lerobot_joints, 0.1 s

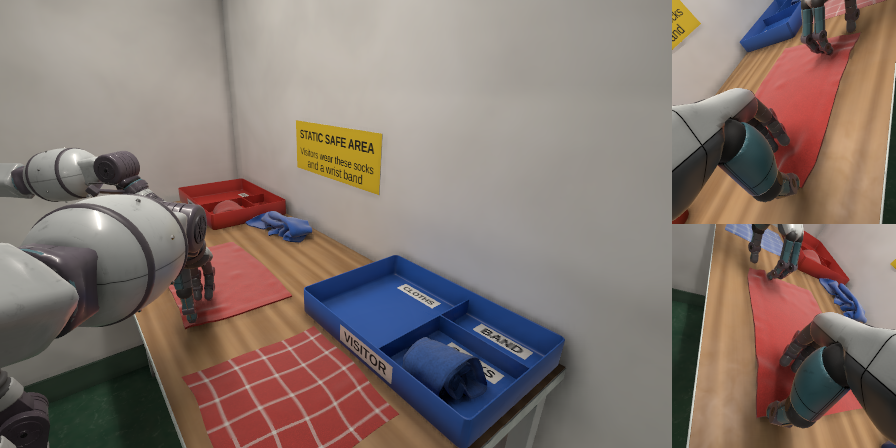R joints 32 60 -59 120 56 -43 -8, 440 -163 32, -1 1 -100, 50 87 0, 58, tips 21 18 154, 30 97 155, 6 97 154. L joints 7 43 -28 125 39 -63 -1, 440 141 41, 0 0 -100, -72 70 0, 44, tips 21 -25 153, 30 -90 155, 6 -90 154. Torso joints 569. Base. Camera 298 -887 477, 54 76 -36, 82 -57 1
{"right_j1.pos": 32.0, "right_j2.pos": 60.4, "right_j3.pos": -59.4, "right_j4.pos": 120.4, "right_j5.pos": 56.4, "right_j6.pos": -43.4, "right_j7.pos": -7.6, "right_grip.pos": 49, "right_thumb_x.pos": 21.5, "right_thumb_y.pos": 18.5, "right_thumb_z.pos": 153.5, "right_index_x.pos": 29.7, "right_index_y.pos": 97.1, "right_index_z.pos": 154.7, "right_middle_x.pos": 6.0, "right_middle_y.pos": 97.4, "right_middle_z.pos": 154.2, "left_j1.pos": 7.1, "left_j2.pos": 42.7, "left_j3.pos": -28.4, "left_j4.pos": 125.1, "left_j5.pos": 38.5, "left_j6.pos": -62.6, "left_j7.pos": -1.1, "left_grip.pos": 37, "left_thumb_x.pos": 21.3, "left_thumb_y.pos": -25.2, "left_thumb_z.pos": 153.1, "left_index_x.pos": 30.1, "left_index_y.pos": -89.8, "left_index_z.pos": 154.5, "left_middle_x.pos": 6.0, "left_middle_y.pos": -89.9, "left_middle_z.pos": 154.5, "t1.pos": 569.4, "forward.pos": 0.0, "left.pos": 0.0, "turn_left.pos": 0.0}

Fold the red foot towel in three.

{"right_j1.pos": 33.2, "right_j2.pos": 61.0, "right_j3.pos": -59.7, "right_j4.pos": 120.9, "right_j5.pos": 59.1, "right_j6.pos": -44.0, "right_j7.pos": -10.3, "right_grip.pos": 36, "right_thumb_x.pos": 21.5, "right_thumb_y.pos": 28.4, "right_thumb_z.pos": 153.5, "right_index_x.pos": 29.7, "right_index_y.pos": 92.1, "right_index_z.pos": 154.7, "right_middle_x.pos": 6.0, "right_middle_y.pos": 87.4, "right_middle_z.pos": 154.2, "left_j1.pos": 11.3, "left_j2.pos": 42.2, "left_j3.pos": -29.6, "left_j4.pos": 125.8, "left_j5.pos": 41.3, "left_j6.pos": -66.4, "left_j7.pos": -1.8, "left_grip.pos": 14, "left_thumb_x.pos": 23.3, "left_thumb_y.pos": -48.2, "left_thumb_z.pos": 148.1, "left_index_x.pos": 29.1, "left_index_y.pos": -75.8, "left_index_z.pos": 151.5, "left_middle_x.pos": 6.0, "left_middle_y.pos": -82.9, "left_middle_z.pos": 152.5, "t1.pos": 569.4, "forward.pos": 0.1, "left.pos": 0.0, "turn_left.pos": 0.0}
